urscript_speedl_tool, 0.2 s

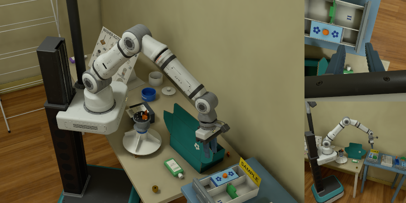R 246 1062 1003, 15 96 -22, -71 -5 -70, 34. Base. Camera 1409, 1 62 78, 100 -1 0

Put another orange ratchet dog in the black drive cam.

speedl(in_tool([-0.030, -0.274, 0.039, 0.15, -0.18, -0.90]), a=5)
rq_move(168)
set_base([0.000, 0.000, 0.00])
